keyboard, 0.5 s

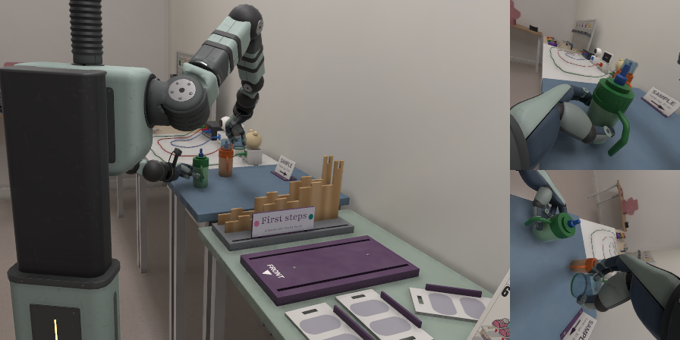R -38 347 1541, 29 92 26, -69 1 72, 36, tips 13 13 105, 20 62 105, 5 63 105, -8 35 48. L -171 471 1530, 89 34 31, 33 0 -94, 47, tips 13 -9 104, 19 -69 105, 5 -69 105, -9 -36 47. Base. Camera 516, 1 28 96, 100 -5 0

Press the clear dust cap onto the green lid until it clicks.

R> a109 r3 s8 q7 x15 ring 0 1 -1 L> x15
